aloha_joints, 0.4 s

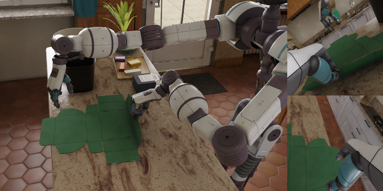R joints 87 12 -54 28 68 -79 -35, 934 -166 157, -18 -19 -97, 67 69 -26, 53, tips 21 8 154, 22 108 155, 9 54 93. L joints 68 26 -84 117 12 -92 86, 611 -70 58, 26 0 -97, -97 -1 -26, 0, tips 21 -50 152, 25 -67 154, 9 -55 80. Torso joints 568. Base. Camera 947 1042 938, -27 -79 -55, -95 30 3
[1.194, 0.458, -1.474, 2.042, 0.208, -1.606, 1.496, 0.00, 0.021, -0.050, 0.152, 0.025, -0.067, 0.154, 0.009, -0.055, 0.080, 1.520, 0.201, -0.940, 0.492, 1.182, -1.374, -0.608, 0.45, 0.021, 0.008, 0.154, 0.022, 0.108, 0.155, 0.009, 0.054, 0.093, 0.568, 0.000, 0.000, 0.000]

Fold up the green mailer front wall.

[1.182, 0.572, -1.481, 2.141, 0.206, -1.589, 1.502, 0.00, 0.025, -0.075, 0.142, 0.030, -0.042, 0.143, 0.009, -0.055, 0.079, 1.519, 0.198, -0.941, 0.486, 1.182, -1.372, -0.611, 0.44, 0.021, 0.007, 0.153, 0.022, 0.108, 0.155, 0.009, 0.054, 0.093, 0.569, 0.000, 0.000, 0.000]
